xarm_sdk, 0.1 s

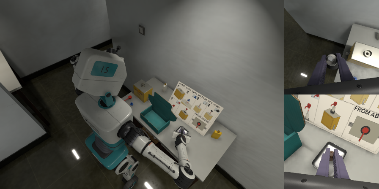R 475 -351 67, 70 27 -66, 36 -93 0, 11. L 470 345 357, 46 20 -87, 40 -92 0, 29. Base. Camera -198 -530 1252, 47 44 -76, 68 -73 0
right.set_servo_cartesian([475.4, -350.9, 66.9, 180.0, -48.9, 21.2])
right.set_gripper_position(74)
left.set_servo_cartesian([470.0, 344.8, 357.3, -180.0, -30.1, 23.3])
left.set_gripper_position(192)
base.move(0.0, 0.0, 0.0)

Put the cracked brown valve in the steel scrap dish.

right.set_servo_cartesian([474.7, -351.6, 50.9, 180.0, -48.9, 21.2])
right.set_gripper_position(2)
left.set_servo_cartesian([470.0, 344.8, 357.4, -179.9, -30.1, 23.3])
left.set_gripper_position(2)
